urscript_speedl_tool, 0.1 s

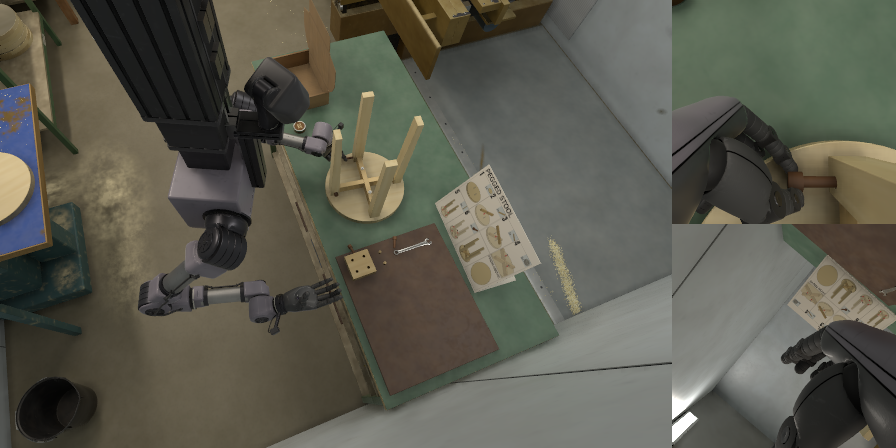R 24 1165 278, 54 -83 15, 82 56 14, 96, tips 15 -12 123, 26 105 124, 5 106 125, -16 106 122, -40 102 103. L 113 1498 973, 68 66 -32, 41 -70 -59, 5, tips 16 -33 124, 22 -61 126, 5 -45 65, -12 -43 57, -28 -40 52. Base. Camera 2409, 5 92 40, 100 -5 0

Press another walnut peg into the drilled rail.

speedl(in_tool([0.000, 0.000, 0.000, 0.00, 0.00, 0.00]), a=5) # right
rq_move(0) # right
set_thumb([0.000, 0.000, 0.000]) # right
set_index([0.000, 0.000, 0.000]) # right
set_middle([0.000, 0.000, 0.000]) # right
set_ring([0.000, 0.000, 0.000]) # right
set_little([0.000, 0.000, 0.000]) # right
speedl(in_tool([0.018, 0.004, 0.013, -0.01, -0.03, 0.03]), a=5) # left
rq_move(255) # left
set_thumb([0.000, 0.000, 0.000]) # left
set_index([0.000, 0.000, 0.000]) # left
set_middle([0.000, 0.000, 0.000]) # left
set_ring([0.000, 0.000, 0.000]) # left
set_little([0.000, 0.000, 0.000]) # left
set_base([0.000, 0.000, 0.00])
